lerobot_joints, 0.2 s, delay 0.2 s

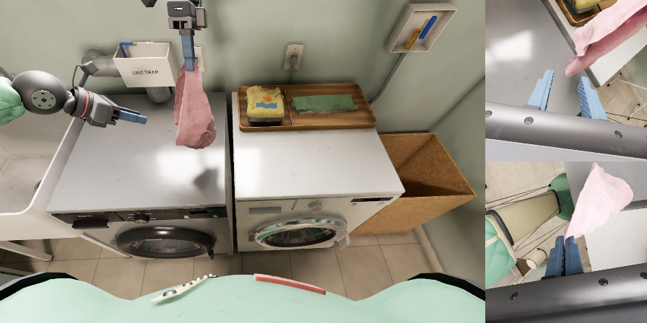R joints 127 6 -129 98 -24 71 -35, 623 130 397, -48 0 -88, 88 0 -48, 2. L joints 91 83 -107 133 90 -33 6, 591 297 257, 36 -62 -70, -67 -69 27, 36. Torso joints 827. Base. Head 0 56. Camera 134 7 723, 55 0 -83, 0 -100 0
{"right_j1.pos": 127.0, "right_j2.pos": 5.5, "right_j3.pos": -128.9, "right_j4.pos": 97.8, "right_j5.pos": -23.8, "right_j6.pos": 71.2, "right_j7.pos": -34.5, "right_grip.pos": 2, "left_j1.pos": 90.9, "left_j2.pos": 83.1, "left_j3.pos": -106.9, "left_j4.pos": 132.9, "left_j5.pos": 90.1, "left_j6.pos": -33.3, "left_j7.pos": 6.0, "left_grip.pos": 33, "t1.pos": 826.7, "forward.pos": 0.0, "left.pos": 0.0, "turn_left.pos": 0.0, "pan.pos": 0.1, "tilt.pos": 56.0}

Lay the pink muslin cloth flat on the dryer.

{"right_j1.pos": 127.0, "right_j2.pos": 5.5, "right_j3.pos": -129.0, "right_j4.pos": 97.7, "right_j5.pos": -23.8, "right_j6.pos": 71.3, "right_j7.pos": -34.5, "right_grip.pos": 0, "left_j1.pos": 86.9, "left_j2.pos": 84.1, "left_j3.pos": -107.6, "left_j4.pos": 133.0, "left_j5.pos": 88.6, "left_j6.pos": -23.6, "left_j7.pos": -12.4, "left_grip.pos": 30, "t1.pos": 826.7, "forward.pos": 0.1, "left.pos": 0.0, "turn_left.pos": 0.0, "pan.pos": 0.1, "tilt.pos": 56.0}
